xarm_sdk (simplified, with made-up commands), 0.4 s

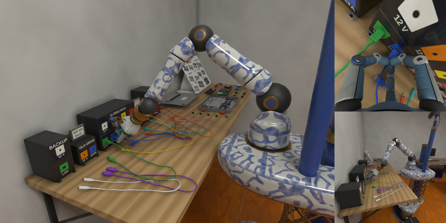R 673 120 39, 70 -2 -71, 22 -94 25, 3, tips 0 -11 132, 7 4 131, -8 6 132. Base. Camera 42 841 494, 43 -83 -34, -89 -45 -4
arm.set_servo_cartesian([673.3, 120.5, 39.1, 160.7, -41.1, 26.1])
arm.set_gripper_position(18)
arm.move_thumb(0.0, -10.6, 131.8)
arm.move_index(7.0, 4.2, 131.0)
arm.move_middle(-7.6, 5.9, 132.3)
base.move(0.0, 0.0, 0.0)

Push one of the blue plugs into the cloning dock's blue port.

arm.set_servo_cartesian([685.3, 121.0, 38.7, 150.5, -40.9, 40.3])
arm.set_gripper_position(0)
arm.move_thumb(0.0, -8.6, 130.8)
arm.move_index(4.8, 2.2, 129.8)
arm.move_middle(-4.1, 1.8, 129.4)
base.move(0.1, 0.0, 0.0)
